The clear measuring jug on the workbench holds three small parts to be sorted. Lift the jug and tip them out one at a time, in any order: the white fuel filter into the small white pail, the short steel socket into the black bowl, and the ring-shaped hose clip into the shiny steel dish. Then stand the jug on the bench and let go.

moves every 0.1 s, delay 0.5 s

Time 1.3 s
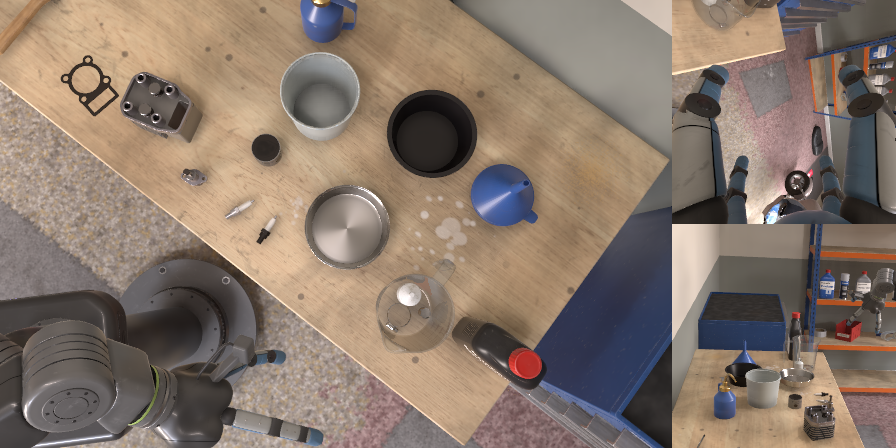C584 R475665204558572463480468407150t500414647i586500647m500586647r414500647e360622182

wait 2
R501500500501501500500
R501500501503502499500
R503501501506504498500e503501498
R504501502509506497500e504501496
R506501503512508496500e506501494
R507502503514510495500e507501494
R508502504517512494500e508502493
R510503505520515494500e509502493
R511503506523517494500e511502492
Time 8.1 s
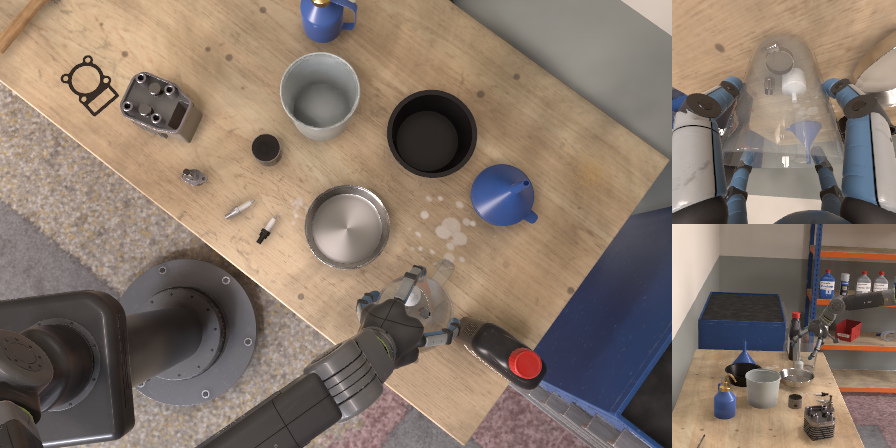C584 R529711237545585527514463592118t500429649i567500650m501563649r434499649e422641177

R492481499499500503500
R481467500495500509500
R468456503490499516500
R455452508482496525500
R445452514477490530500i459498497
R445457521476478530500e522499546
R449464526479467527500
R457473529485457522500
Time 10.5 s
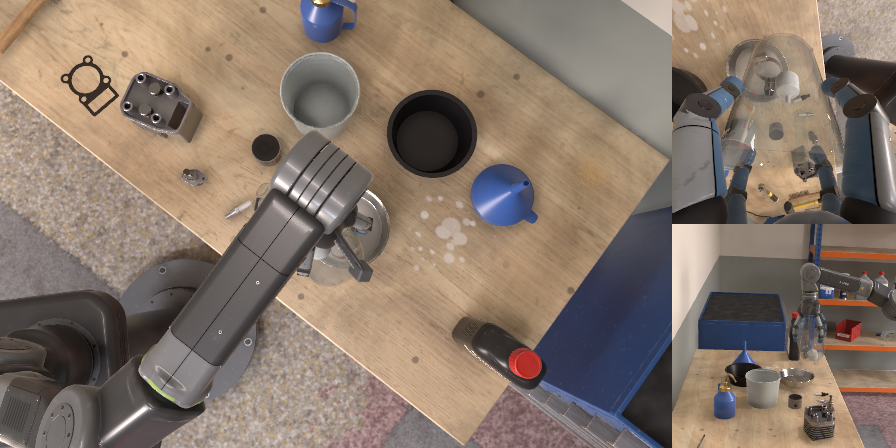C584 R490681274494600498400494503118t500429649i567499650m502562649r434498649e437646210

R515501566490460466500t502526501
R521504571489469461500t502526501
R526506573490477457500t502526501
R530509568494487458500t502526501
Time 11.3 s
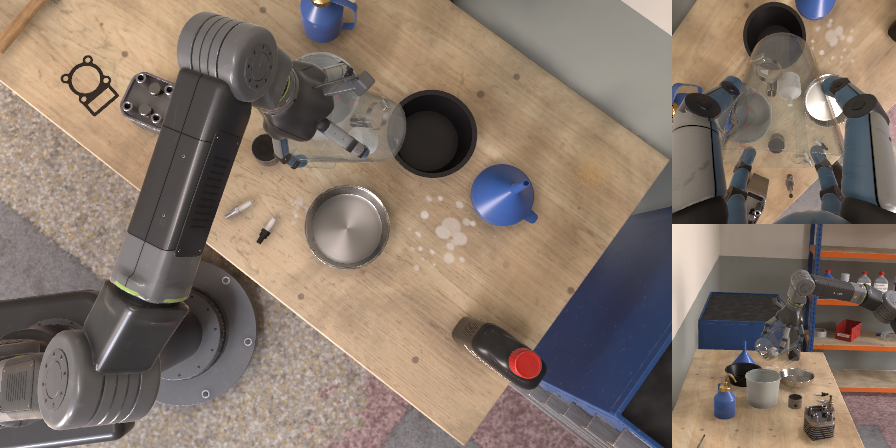C584 R497680310545589502448528419118t500429649i567498650m502562649r434498649e434645228

Rt502526500
Rt502526500m496469499
Rt502526501
Rt502526501
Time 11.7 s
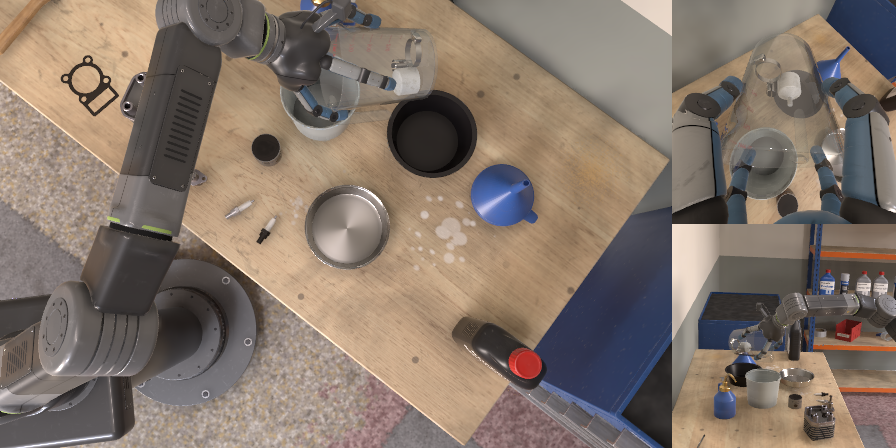C584 R507683328575566505469541414118t500429649i567498650m502562649r434498649e433649238

Rt502526501
Rt503526501r535502500
R500500500500499499500t503526501i458495496
R499498499507500500500t503526501m495469499
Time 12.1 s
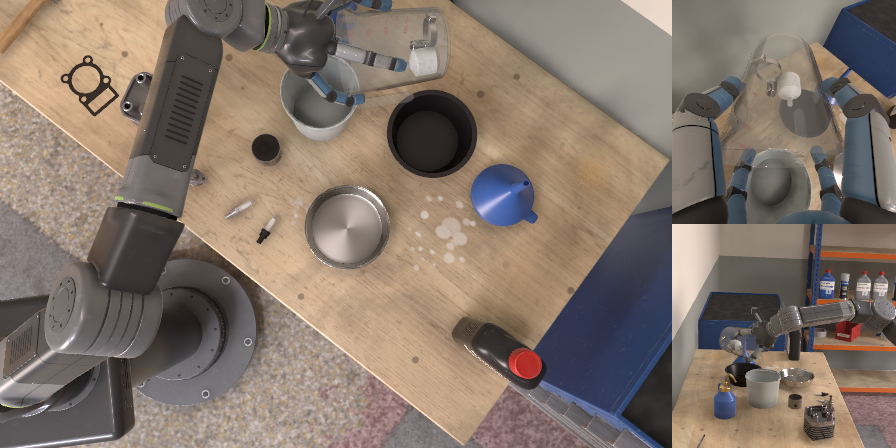C584 R510684332581558505473545415118t500429649i567498650m502562649r434498649e433650240

R498494497520501502500t503526501
R497492496538503505500t503526501i458494496e504485456
R498494496554504507500t503527501m496470499e510489439
R498499497563505509500t503527501r535502500e520506430
R498502498566505510500t503527501e526521430
R498504498565504510500t503527501e529534436
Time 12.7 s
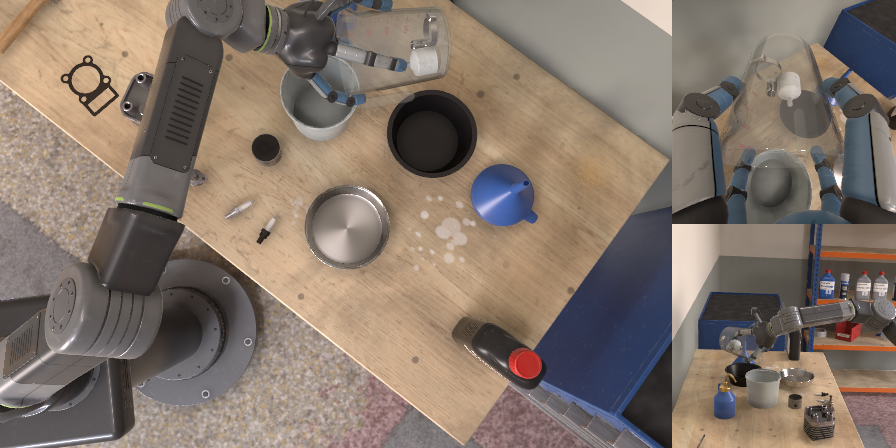C584 R510684332581558507474548416118t500429649i567498650m501562649r434498649e434649238

R498503499563503509500t503527501e528545445
R498503499562503509500t503527501r534502500
R498501500556502507500t503527501e527563465
R498499500548502506500t503527501e523563476
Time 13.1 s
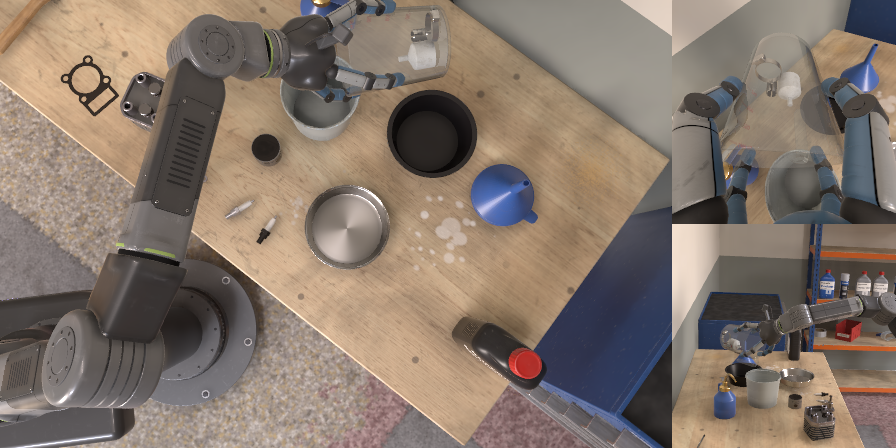C584 R510683331578552534466581453118t500429649i567498650m501562649r434498649e439649219

R498498500534501503500t503527501i457493496
Rt503527501
R500499500500500499500t503527501
R501499500482499497500t503527501m495470500
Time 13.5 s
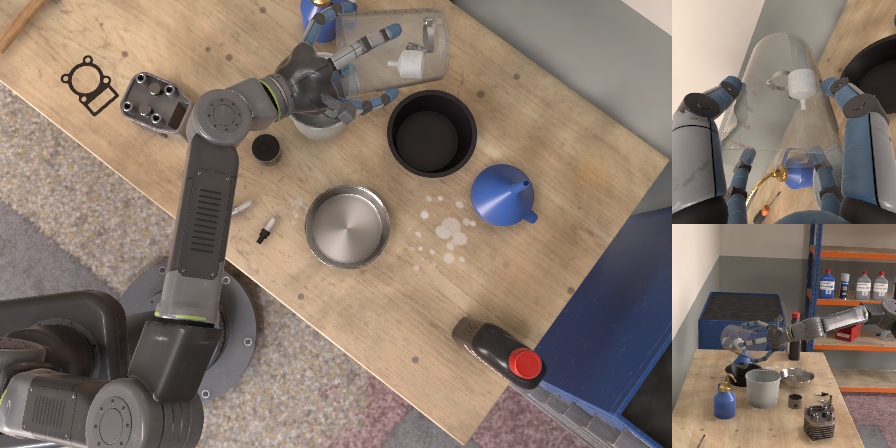C584 R509684332576533556457590506118t500429649i567498650m501562649r434498649e445659206

R500498500464498494500t503527501i457493495m495470499
R500498500450498491500t503527501
R498496500442498488500t503527501
R498493500438498487500t503527501r533502500
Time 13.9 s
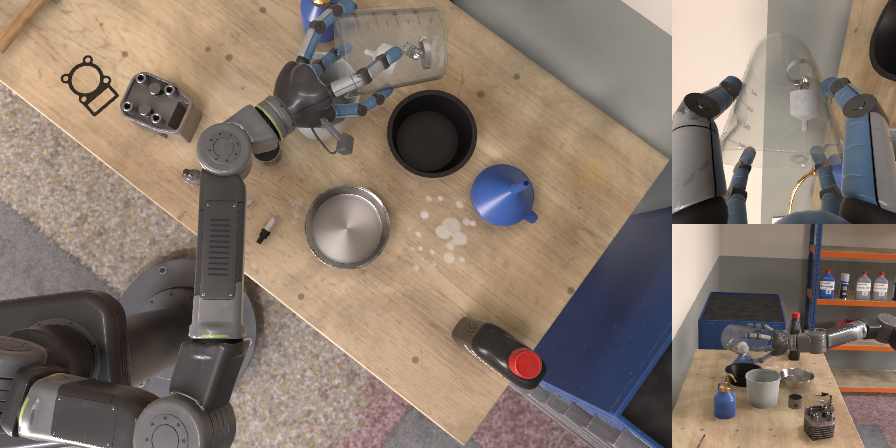C584 R508683332576511564452576543118t500429649i567498650m501562649r434498649e451675201

R497491500437498487500t503527500
R496491500435499485500t503527500m495471499
R495495501434500484500t503527500i456493495
R494500501439501484500t503527501
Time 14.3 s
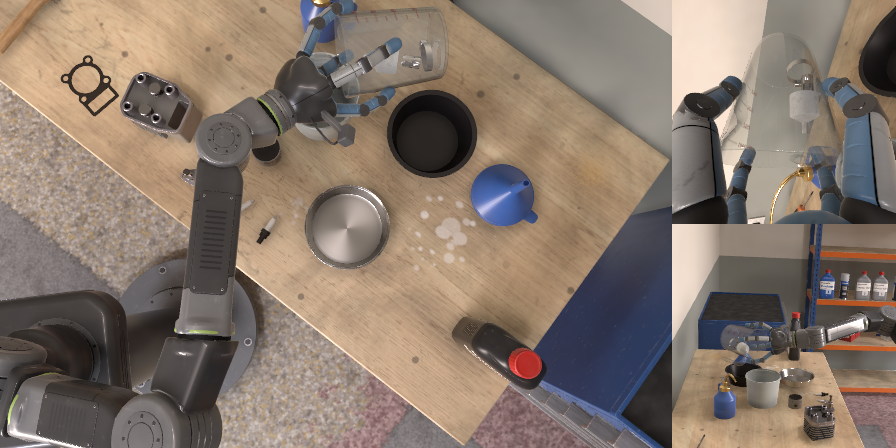C584 R509684332576528559457589513118t500429649i567498650m501562649r434498649e443656207

R495504501448502486500t503527501
R496505500463502490500t503528501
Rt503528501i456492495
Rt503528501
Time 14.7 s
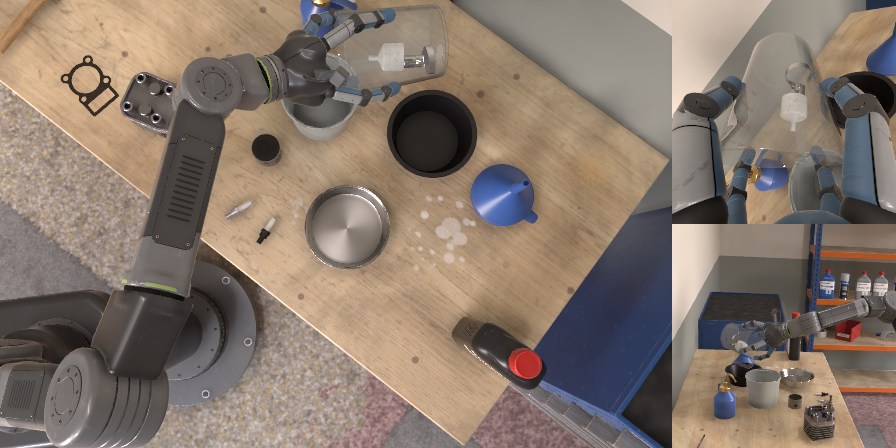C584 R509682331581548534471583453118t500429649i567498650m501562649r434498649e434645224

R500501500497500499500t503528501
R502501501499500503500t503528501
R505502502498499509500t503528501
R506502502498500510500t504528501r532502501
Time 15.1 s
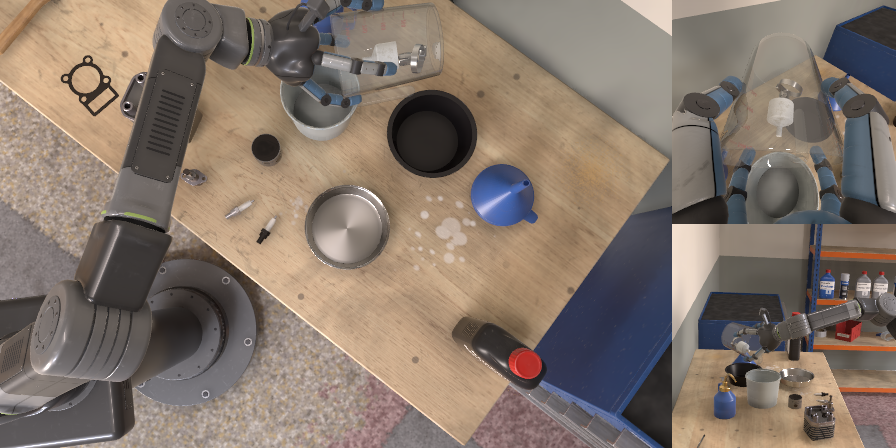C584 R507683331588547507480550416118t500429649i567498650m501562649r434498649e431646238

R504501501499499508500t504528501
Rt504528500r532502500
Rt504528500
R501500500500500500500t504528500
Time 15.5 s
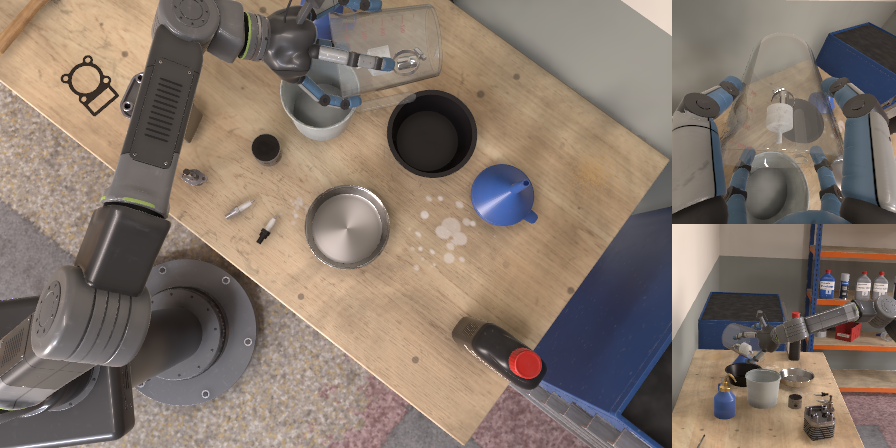C584 R508684330588547504479546414118t500429649i567498650m501562649r434498649e432647239

Rt504528500
R500500500t504528500i456491494
Rt504528500
R497498499501500495500t504528500
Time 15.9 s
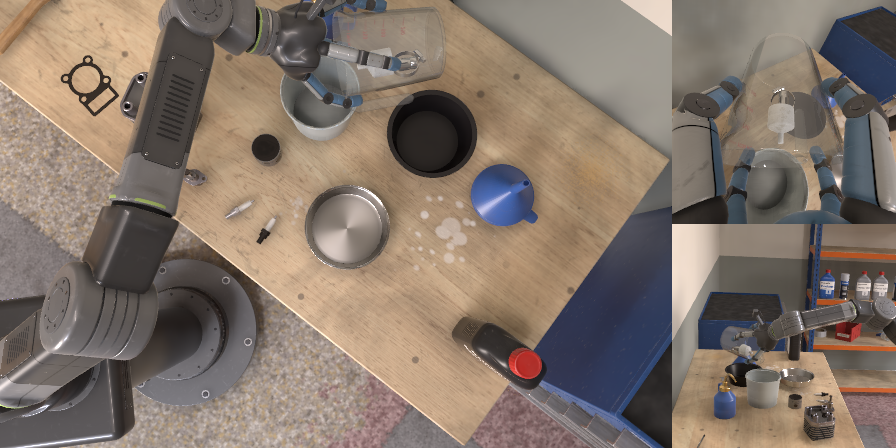C584 R509684331584554504476543413118t500428649i567498650m501562649r433497649e432649240

R494497499502500489500t504528500m496472499
R492496499502500485500t504528500r532503500
R491497499502500484500t504528501
R493498499502500488500t504529501m496472500
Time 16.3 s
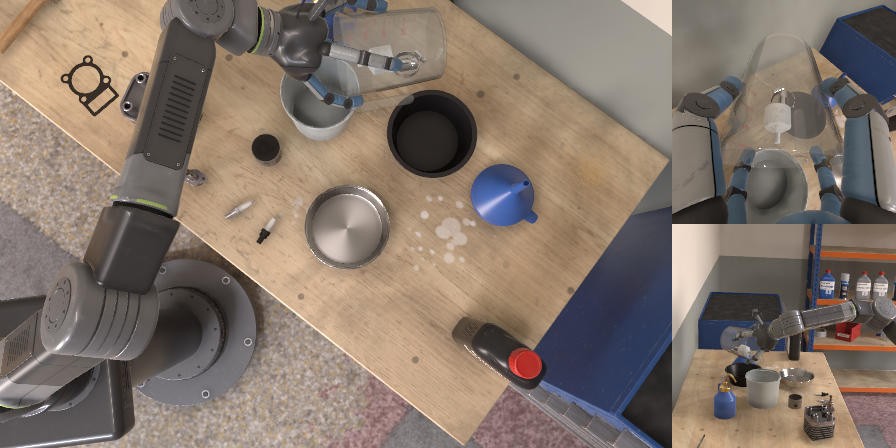C584 R509685331584555504476543413118t500429649i567498650m501562649r433497649e433649240

R495499499502500492500t504529501
Rt504529500
Rt504529500
R500499500t503529500
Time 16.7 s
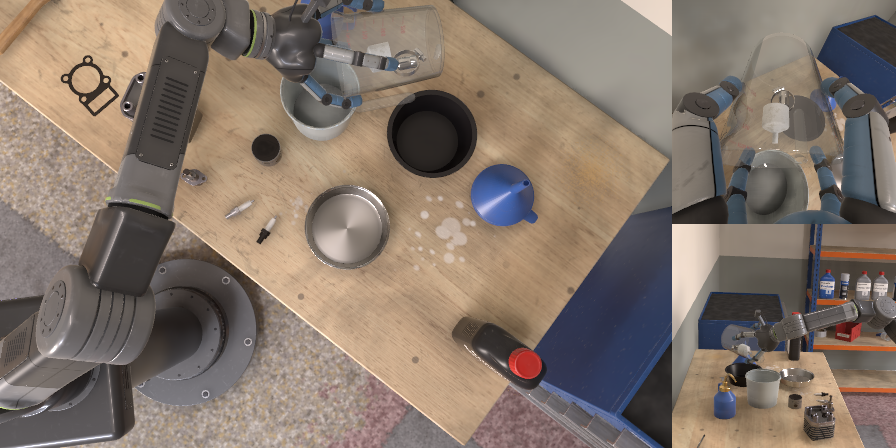C584 R508684331588548505480546413118t500428649i567498650m501562649r433497649e432647239

Rt503529500
Rt503529500
Rt503529500i456490494
Rt503529500
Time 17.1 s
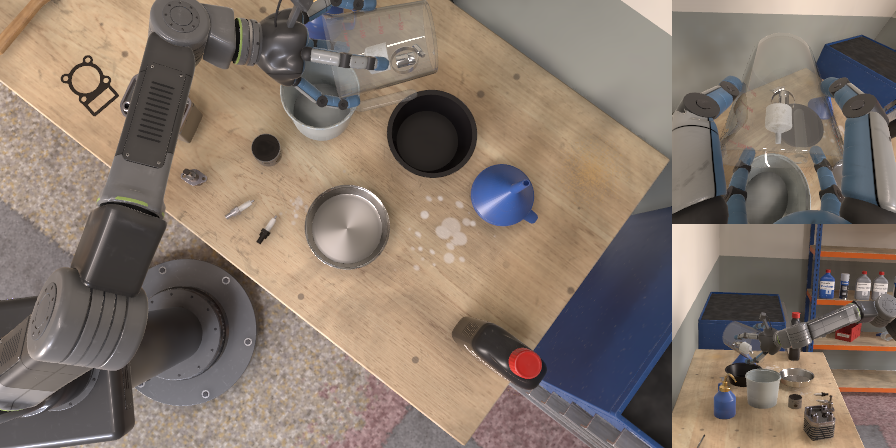C584 R506683330592538505485549414118t500429649i567498650m501562649r433498649e431646238

R503500500499500505500t503529500
R506501501498501511500t503529500
R491501498498500508500t503529500
R466500495500500497500t503529500e488484494
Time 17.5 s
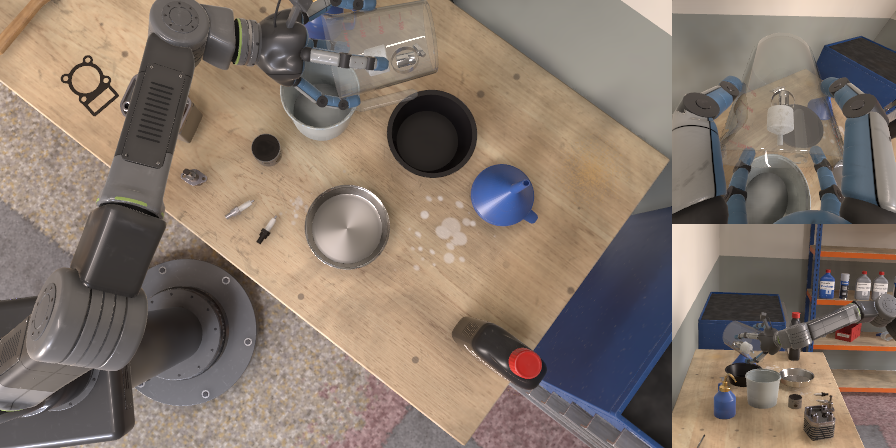C584 R506683330592538505485550414118t500429649i567498650m501562649r433498649e431646238

R466499495t503529501e487482493
R499499500500500501500t503529501e497498501
R531501503499501510500t503529501e509514508
R535502505t503529501
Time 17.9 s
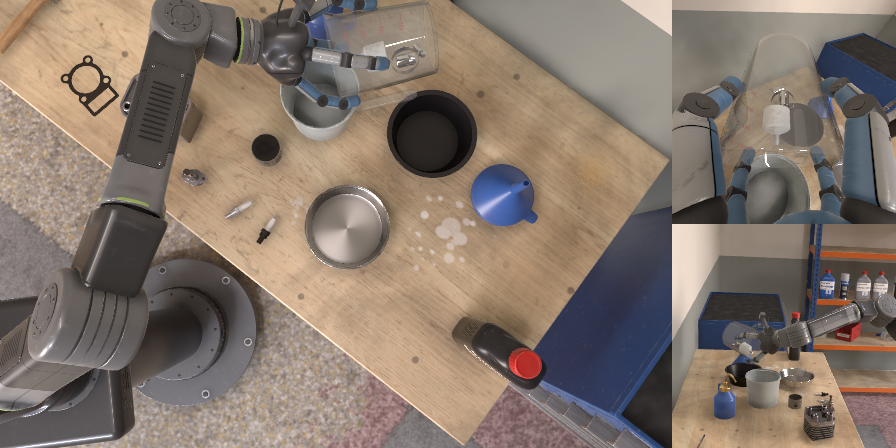C584 R507683330590543504481547414118t500429649i567498650m501562649r433498649e431647239

R521501503499500507500t503529501m497472500
Rt503529501
Rt503529500
Rt503529500
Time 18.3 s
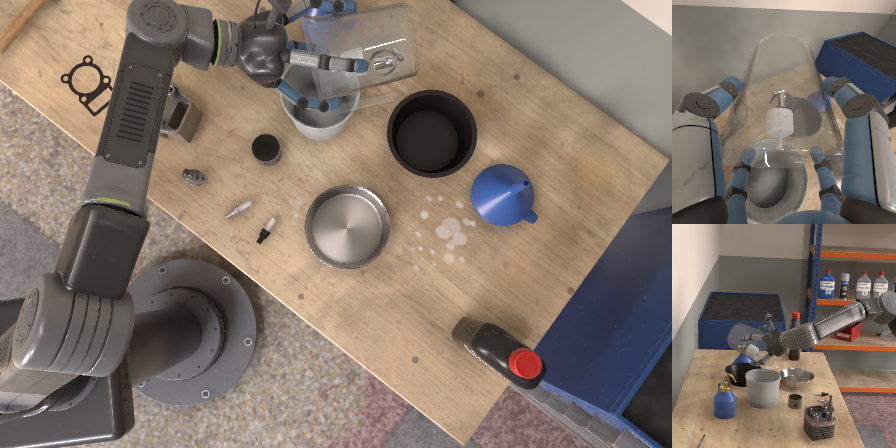C584 R501683330591542505482548414118t500428649i567498650m501562649r433498649e430644238

Rt503529500
R488499498501500496500t503529501
R464497494502500488500t503529501m496473500r532502501
R462497494t503529500
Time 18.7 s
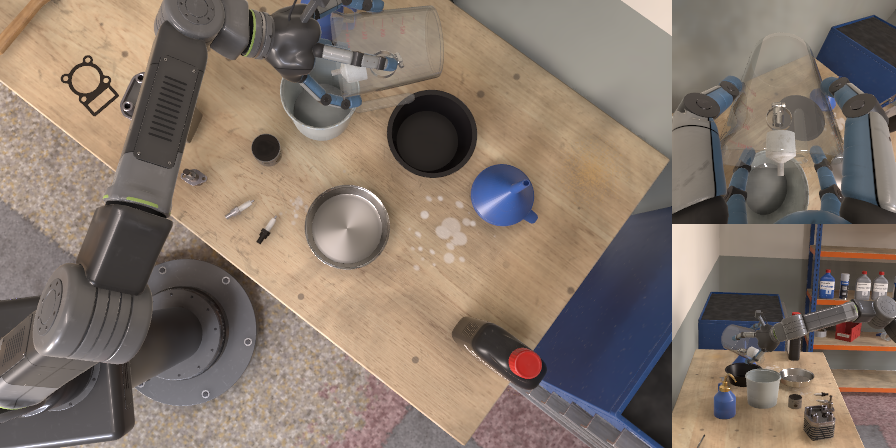C584 R508684331587550504478545413118t500428649i567497650m501562650r433498649e431647240

R492499499500500498500t503530500
R527502503498500509500t503530501
R535503505498500511500t503530501
R523502503t503530501
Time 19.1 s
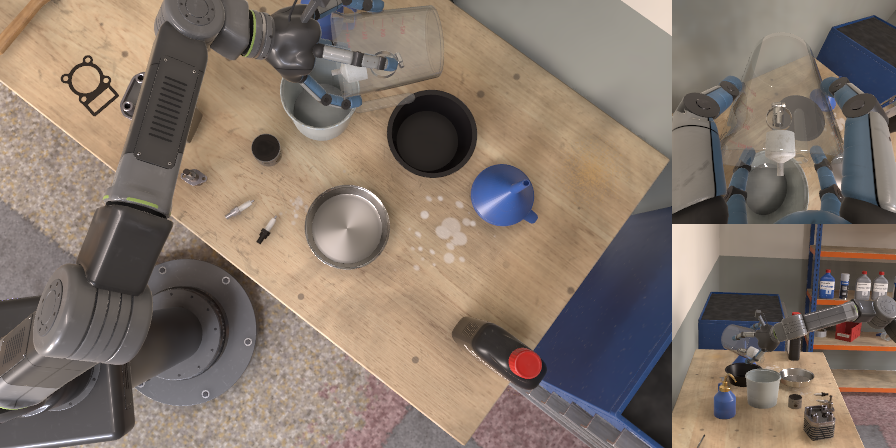C584 R505684330588547504479546414118t500428649i567497650m501562650r433498649e431646238

R508500501500500503500t503530500
Rt503530500
Rt503530500
Rt503530501
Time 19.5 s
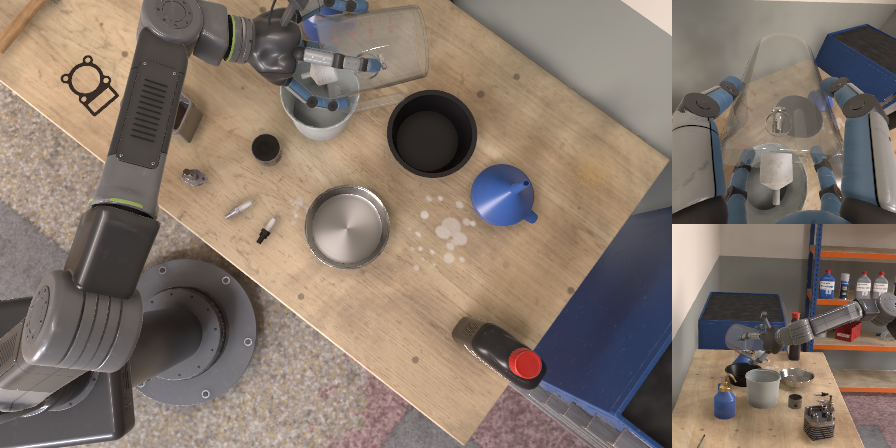C584 R506684330587548504479545413118t500428649i567498650m501562650r433498649e431647239

Rt503530501
Rt503530500
Rt503530500
Rt503530500i456490494
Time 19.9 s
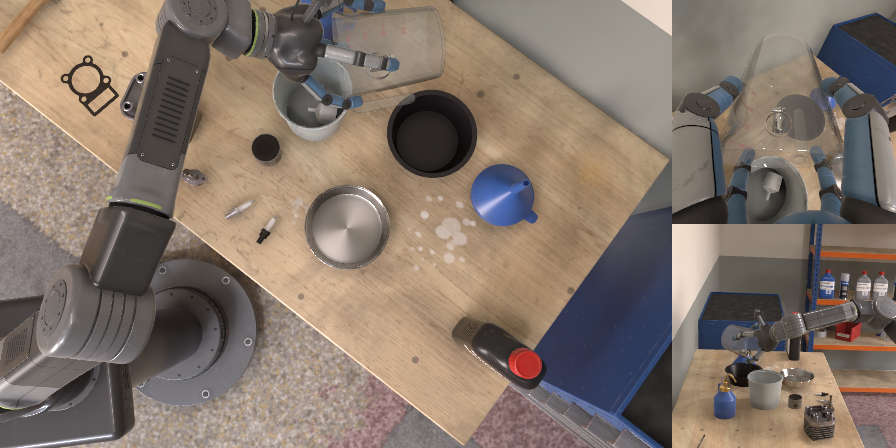C584 R508684331586551504478544413118t500429649i567498650m501562650r433498649e432648239

Rt503530501
R497497497496497503500t503530501
R491494490489493508500t503530500
R484489481480486516500t503530500
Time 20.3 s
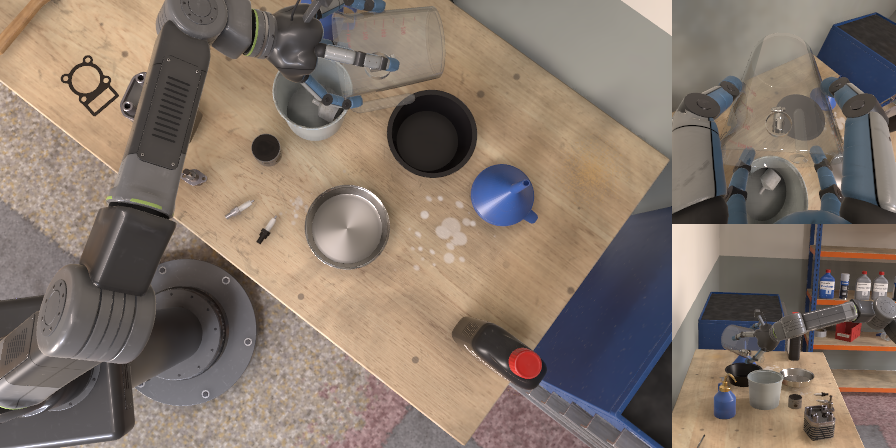C584 R508684331586551504477544413118t500428649i567498650m501562650r433498649e432648239

R478485472472479522500t503530500
R474482467467471528500t503530500
R472481465465464532500t503530500r532501500
R472480466466458534500t503530500
R473481467467452533500t503530500
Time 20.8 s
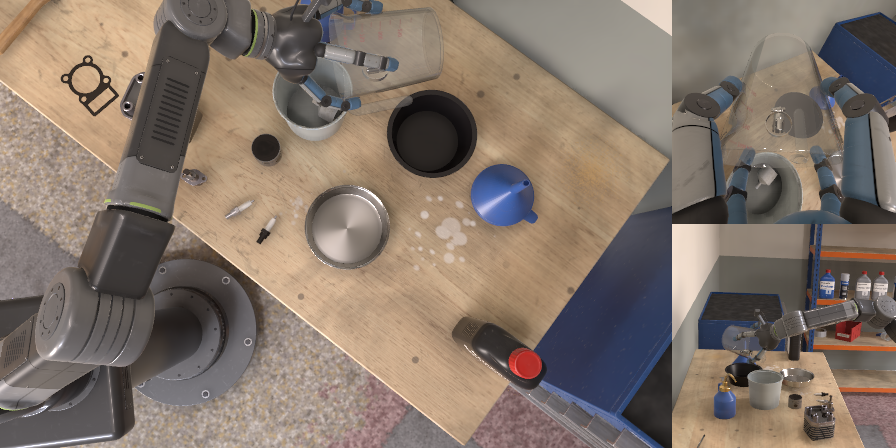C584 R506683328582557504480535409118t500428649i567498650m501562650r433498649e432646237

R476482468470447531500t503530501
R480484470472442526500t503530501
R485487474474438519500t503530500
R493490480475435510500t503530500
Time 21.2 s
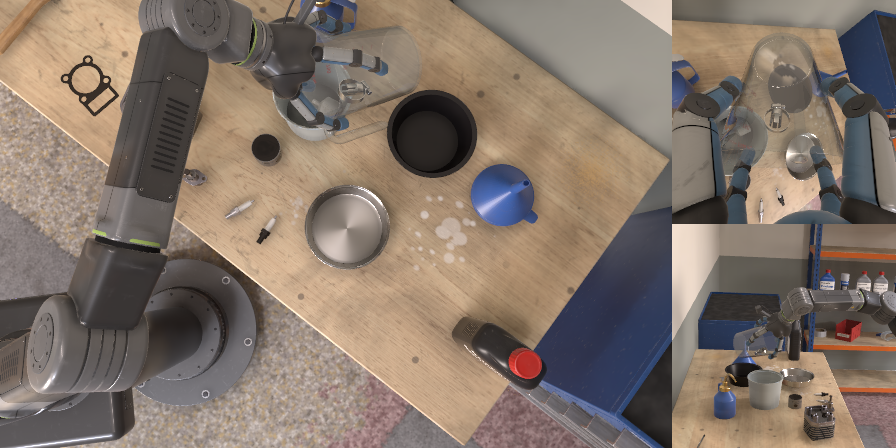C584 R498678318559580503508498400118t500428649i567497650m501562650r433497649e432644231

R501493487475432502500t503530500i456489494m496474500
R511496495474432495500t503530500
R519499502472435491500t503530500e499502510
R526502508471443488500t503530501e496504520
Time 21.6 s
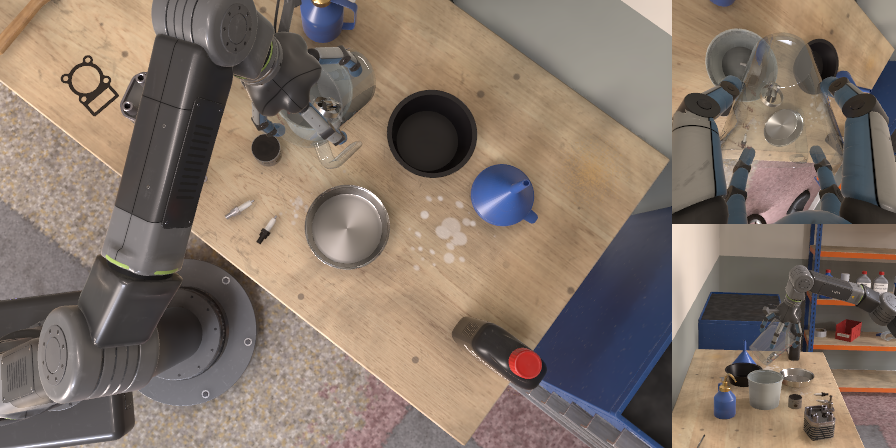C584 R490674309532595501564480426118t500428649i567497650m501562650r433497649e434646230

R532503513469454485500t503530501e494505528
R537504516468467479500t503531500e492507534
R541505518466477472500t503531500
R543504519464486464500t503531500
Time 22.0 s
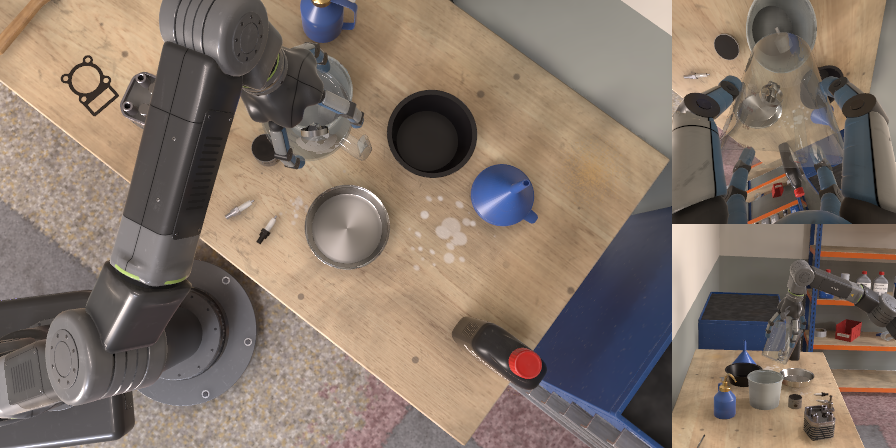C584 R492672306533594498594467493118t500428649i567497650m501562650r433497649e435648230

R543503519462491460500t503531500
R542500519466495462500t503531500
R539496516474498469500t503531500
R536491512490501478500t503531500
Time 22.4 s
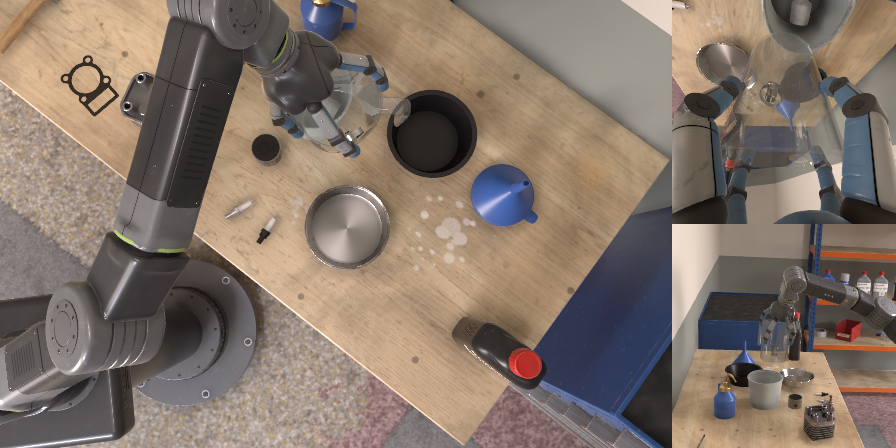C584 R503673309553584486579457544118t500428649i567497650m501562650r433497649e433650239

R532487508508503486500t503531500
R528485503529505490500t503531500
R525484500545508492500t503531500
R522486497558512493500t503531500
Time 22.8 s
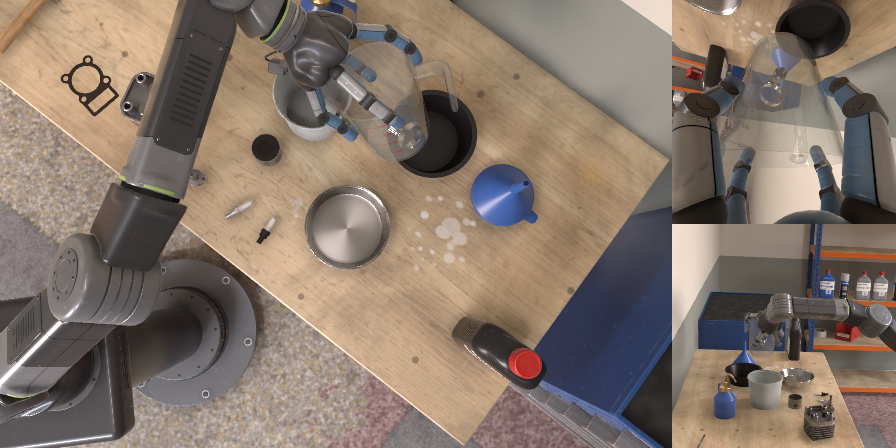C584 R517673314581548466557452567118t500428649i567497650m501562650r433497649e431656252

R520488496566516495500t503531500
R518494495568521498500t503531500
R518500496567524500500t503531500
R519510497565528503500t503531500
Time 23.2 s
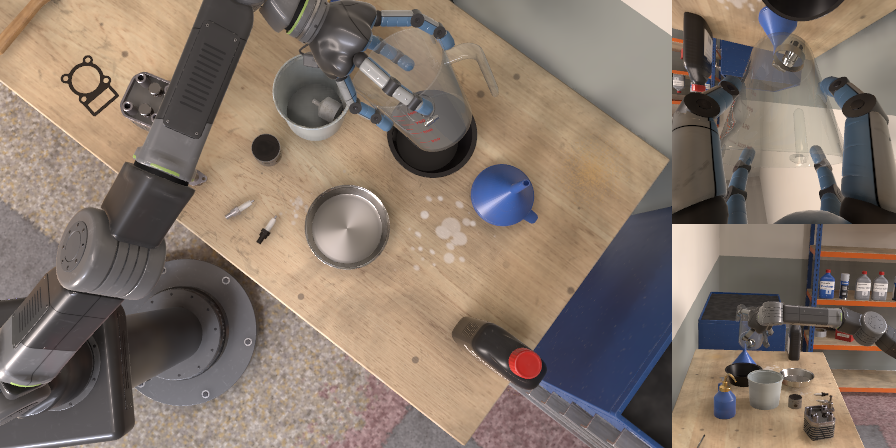C584 R526669316585543471552433553118t500428649i567497650m501562650r433497649e431660255

R522519498563531504500t503531500e511510490
R524529499562535506500t503531500
R525535500562538508500t503531500
R525541500560540509500t503531500
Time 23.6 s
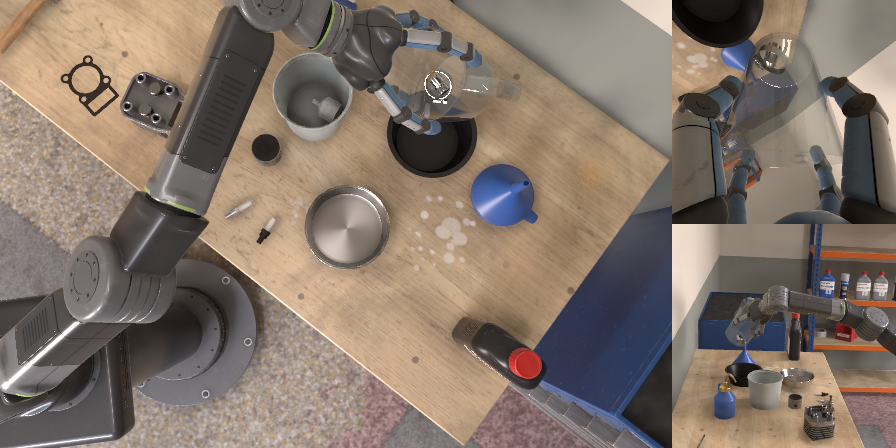C584 R532667316584553487553415497118t500428649i567497650m501562650r433497649e434658249

R525542501558540510500t503531500
R524543501553539509500t503531500e507522505
R522541502547536508500t503531500e506520504
R519536502540531506500t503531500
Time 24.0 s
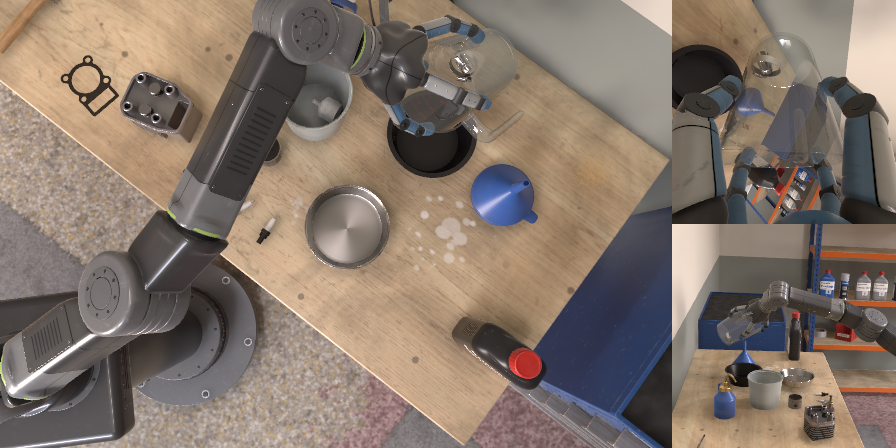C584 R539674316578563500540450423118t500428649i567497650m501562650r433497649e439662245

R515529501532524505500t503531500
R510519500521516503500t503531500
Rt503531500
Rt503531500
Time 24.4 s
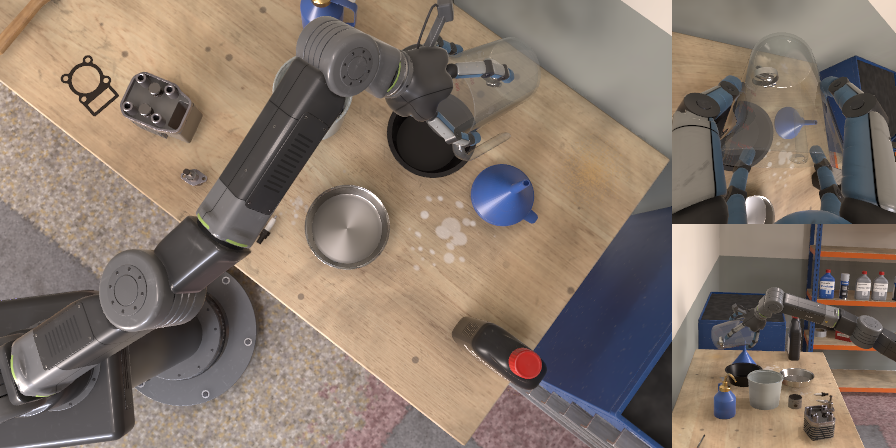C584 R546688316572569508504507400118t500428649i567497650m501562650r433497649e441669247

Rt503531500
Rt503531500m496475500
Rt503531500
R500499500501500499500t503531500
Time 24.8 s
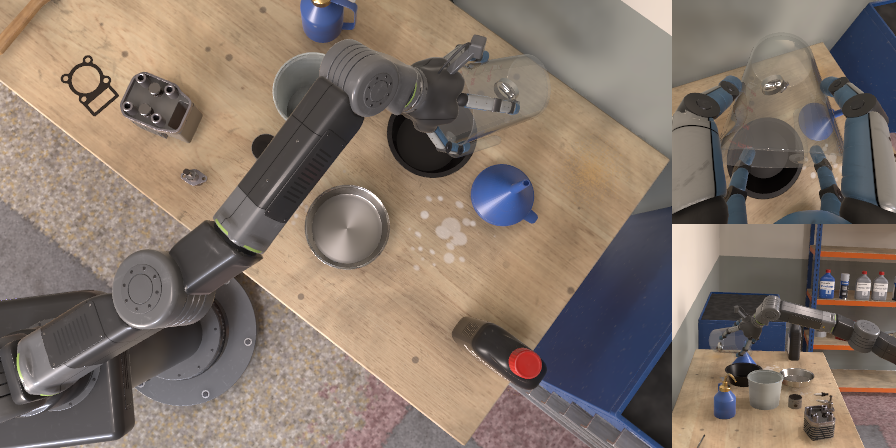C584 R550695316571570511483533407118t500428649i567497650m501562650r433497649e443673246

R496496496506502498500t503531500
R493493491511503497500t503531500
R489491485516505497500t503531500
R485492479521508497500t503531500
R481494474526511498500t503531500
R478495469530513498500t503531500
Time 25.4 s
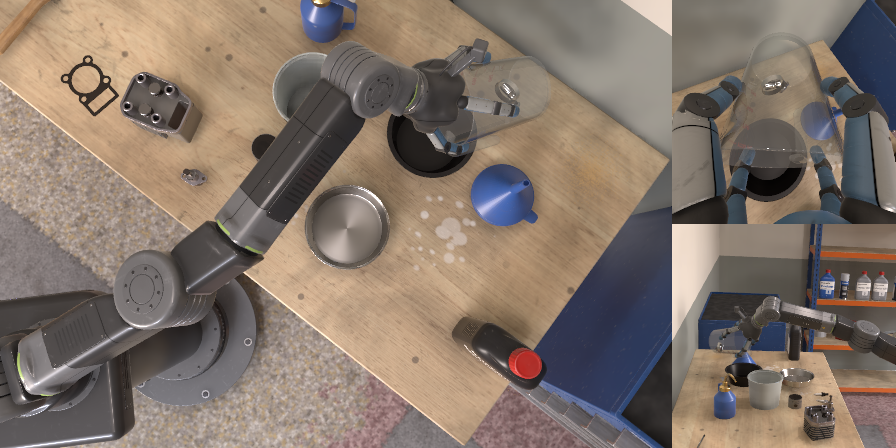C584 R550696317571570511481534408118t500428649i567497650m501562650r433497649e443673246

R474498464535515498500t503531500r532501501
R471501459540518498500t503531500
R468503455544521498500t503531500e494510418
R467506453549523498500t503531500
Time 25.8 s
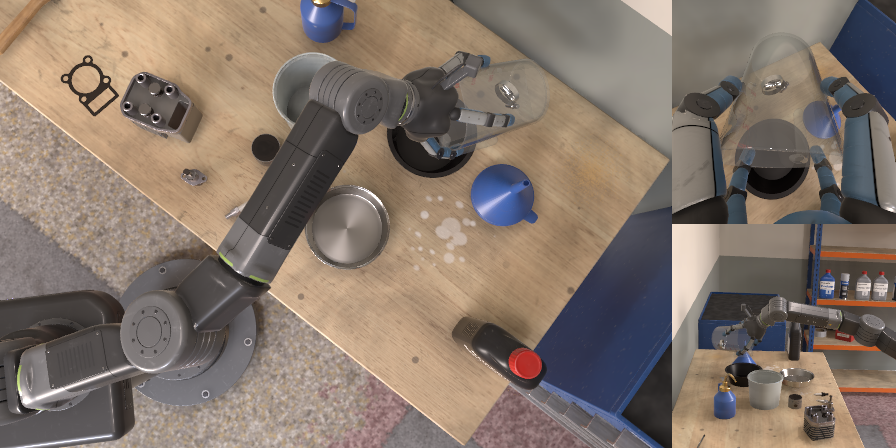C584 R547693312574565518477550417118t500428649i567497650m501562650r433497649e449668225

R467509451552524498500t503531500
R468509452554523497500t503531500
R471508456554521495500t503531500
R473507461553519493500t503531500e490550455
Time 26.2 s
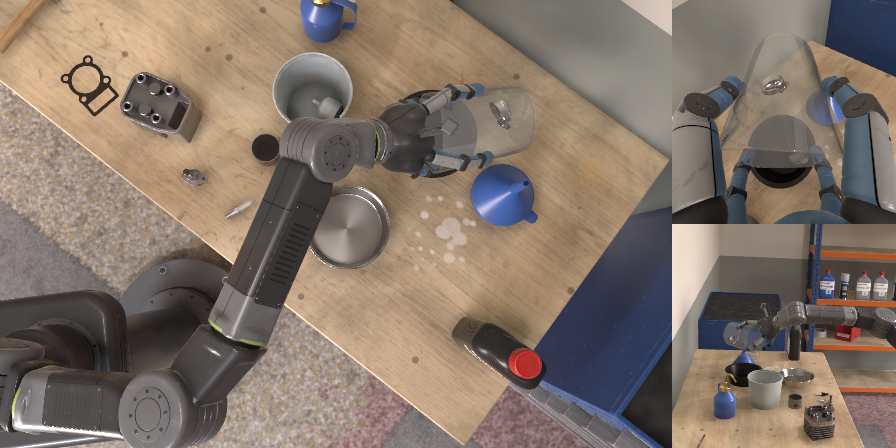C584 R541692303579556526468573440118t500428649i567497650m501562650r433497649e449667206

R476506466552517491500t503531500e489535466
R479506470549515489500t503531500e490518477
R482505475544513488500t503531500e493509487
R486504482536509488500t503531500e498505495
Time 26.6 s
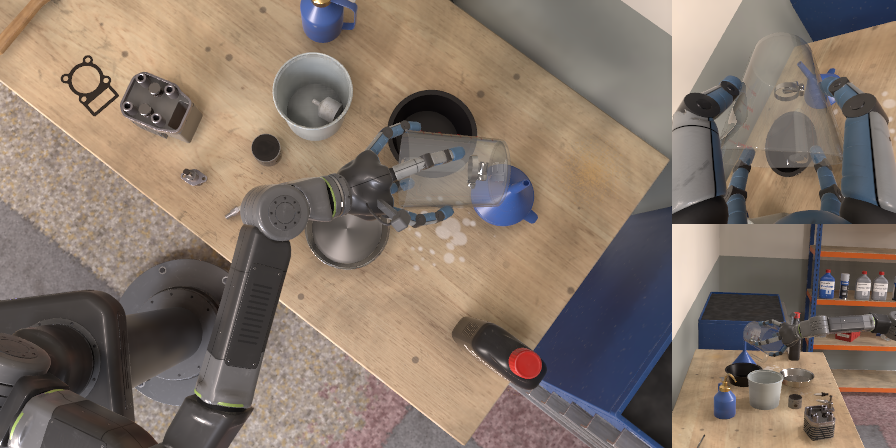C584 R530694287588536531462592501118t500428649i567497650m501562650r433497649e446679178

R491502489525506491500t503531500i457489494e499499499
R496501494512502496500t503531500e498488500
R499500497495498502500t503531500e493470498
R501499499475494508500t503531500i456489494
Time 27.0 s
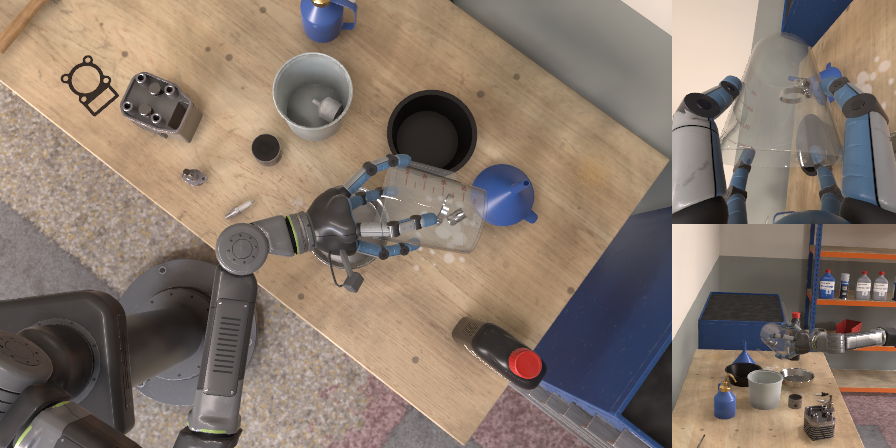C584 R523696276596512527475580555118t500428649i567497650m501562650r433497649e443688169

R501498500458491512500t503531500
R502498501447488515500t503531500r533500500
R501498502442486516500t503531500i457489494
R501497502439485514500t503531500
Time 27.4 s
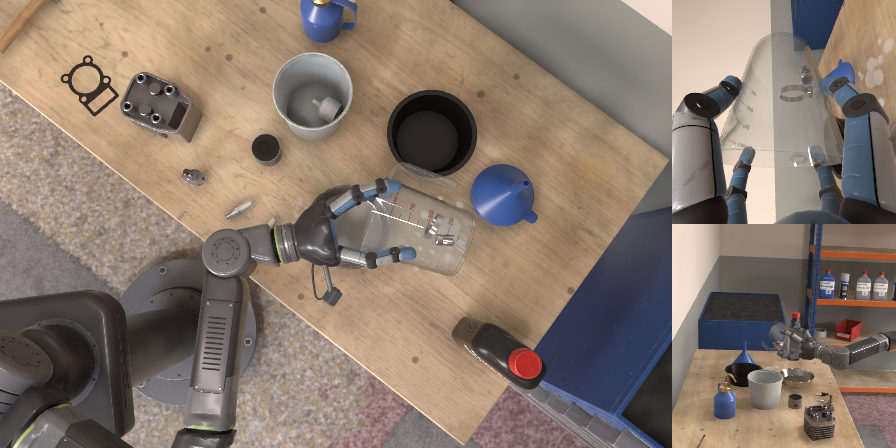C584 R520696272598497522485564575118t500428649i567497650m501562650r433497649e442686169

R500496503439484512500t503531500i456489494
R500497504437483509500t503531500
R500498504437484507500t503531500e483455554
R500501505438484504500t503531500
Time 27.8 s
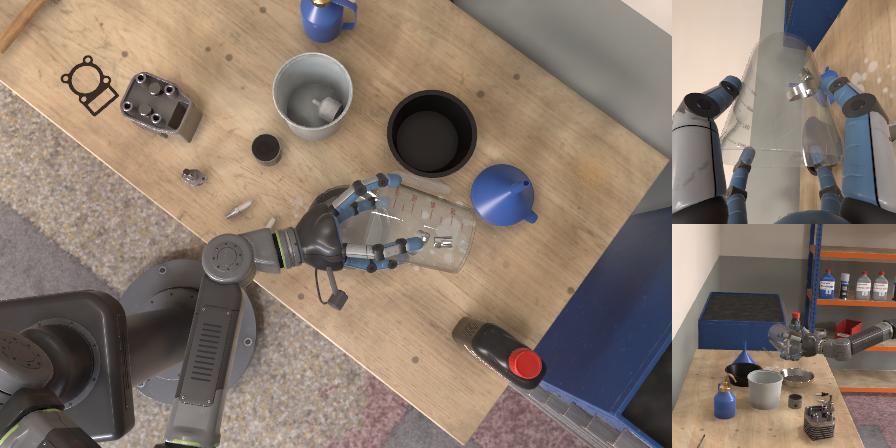C584 R521697272594519527471586542118t500428649i567497650m501562650r433497649e435662170

R499505505441486502500t503531500
R500510504450488502500t503531500
R501512503461491503500t503532500
R501510501475495503500t503532500
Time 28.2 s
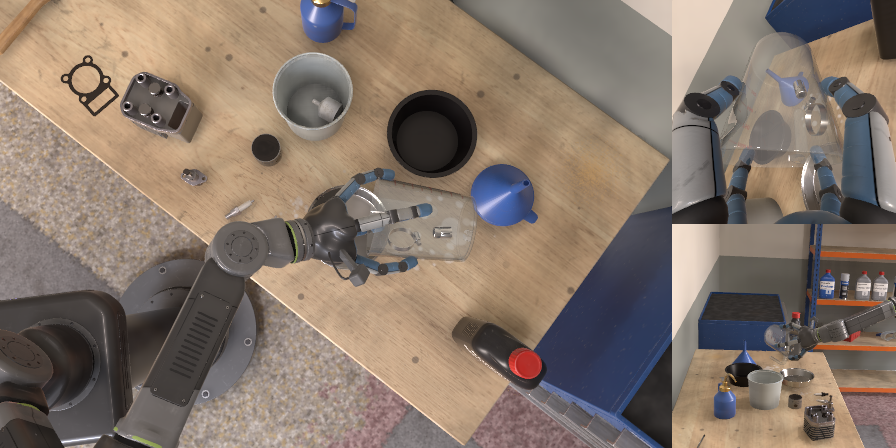C584 R521697272586547520458587476118t500428649i567497650m501562650r433497649e425640185

Rt503531500
Rt503531500
Rt503531500
Rt503532500
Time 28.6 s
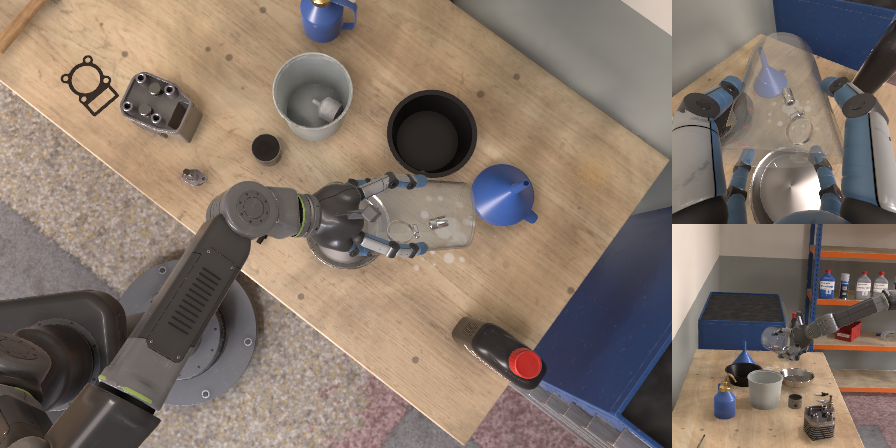C584 R521699273583556503463560429118t500428649i567497650m501562650r433497649e426637196

Rt503532500
R501499500500500499500t503531500
R502499500500500495500t503531500
R500498500500500489500t503531500
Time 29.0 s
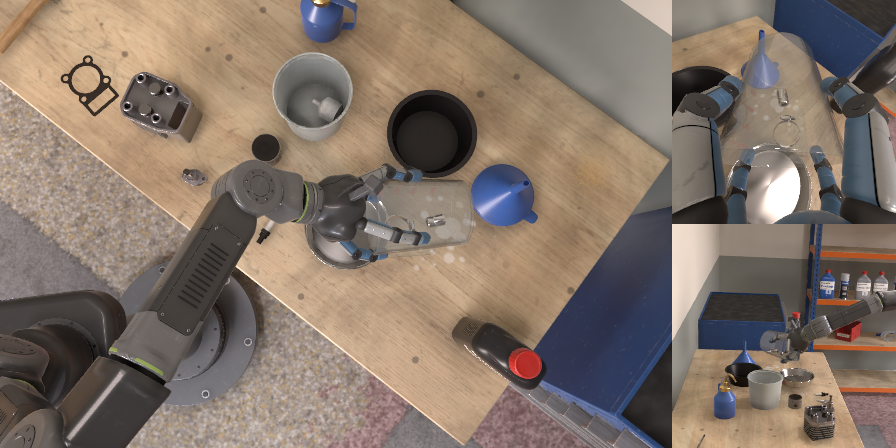C584 R521702273582557494465542416118t500428649i567497650m501562650r433497649e428637201

R478497499501500481500t503531500m496476500
R457496499501499477500t503531500
R475497500501499488500t503532500
R513500501500500503500t503532500
R535501501500500511500t503531500
Rt503531500
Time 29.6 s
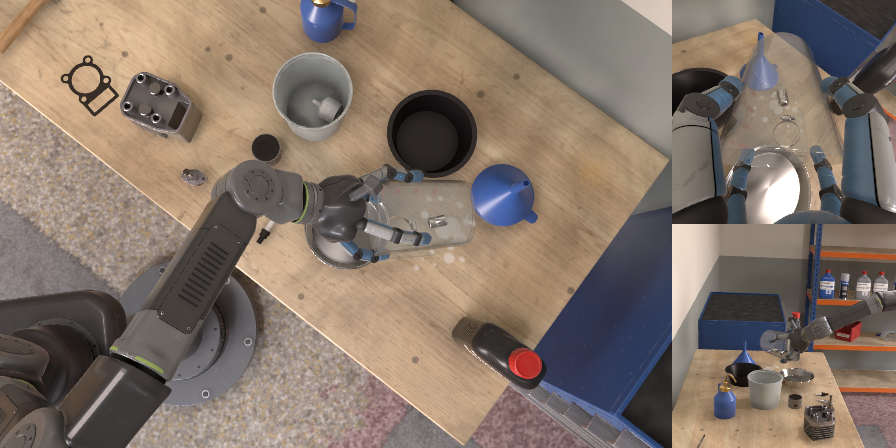C584 R522701273585553494467543416118t500428649i567497650m501562650r433497649e427637201

R513500501t503531500
Rt503532500
Rt503532500
Rt503531500
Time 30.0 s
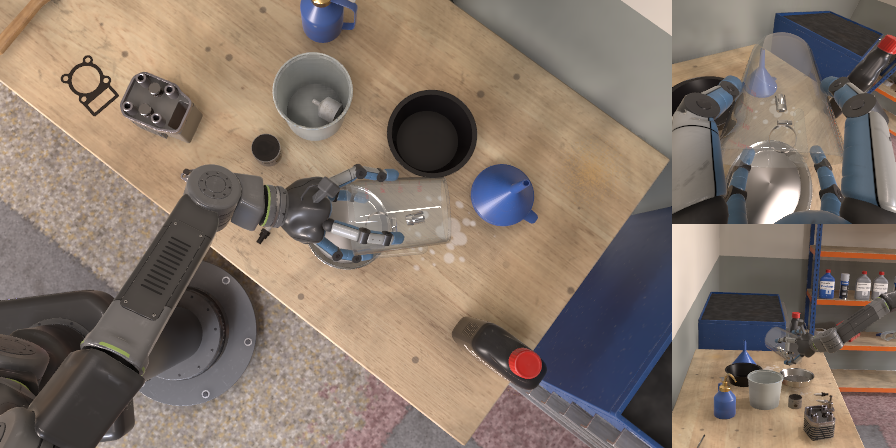C584 R517700273590543494472547416118t500428649i567497650m501562650r433497649e426635202

Rt503531500
R501500500500500502500t503531500
R499500500500500503500t503532500
R479499499500500496500t503532500
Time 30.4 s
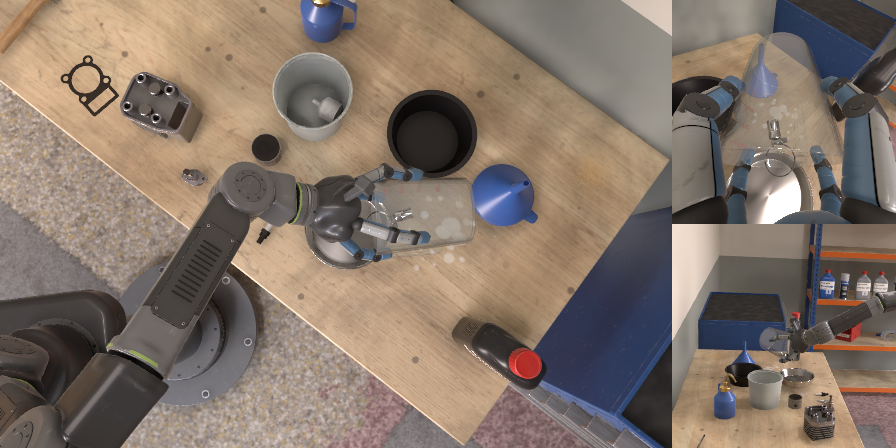C584 R522701273587549495470545416118t500428649i567497650m501562650r433497649e427637201

R458498498500500488500t503531500
R475499499500500493500t503531500
R513500501500500505500t503532500
R537502501499501515500t503532500
R534503502499500517500t503531500
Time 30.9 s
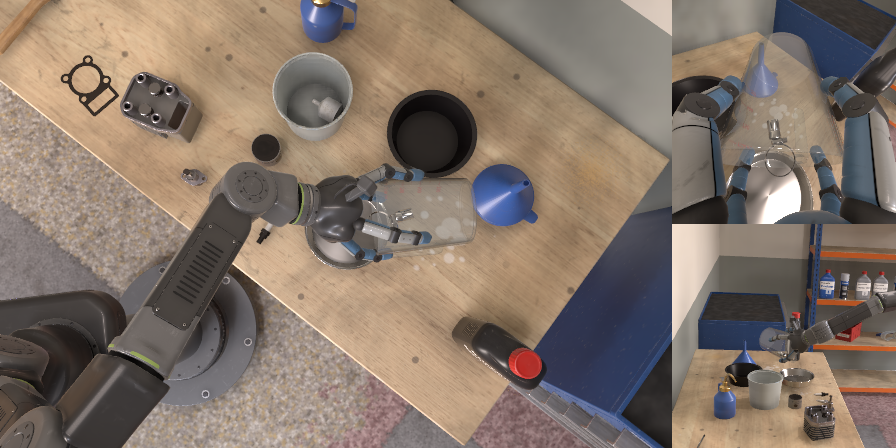C584 R522701273586550495469545416118t500428649i567497650m501562650r433497649e427637201

R517502501499500513500t503531500
Rt503531500
R502500500t503532500
Rt503532500
